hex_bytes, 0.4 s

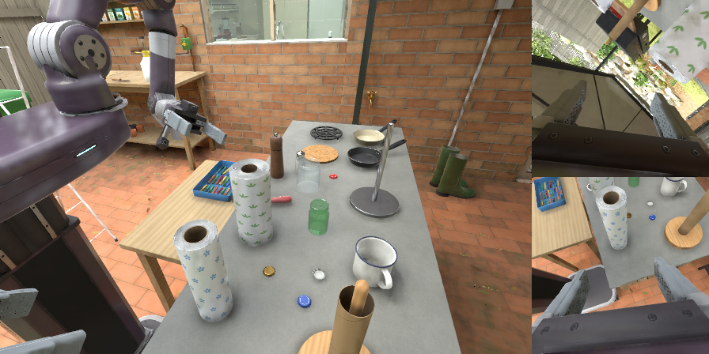R -245 256 133, 37 73 57, 87 -5 -49, 94. L -157 235 554, 67 11 -73, 58 53 62, 94. Base. Camera 547, -3 55 83, 100 5 0

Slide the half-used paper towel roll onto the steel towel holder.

8008008008008008000006A081E91B70587D4AF000800800800
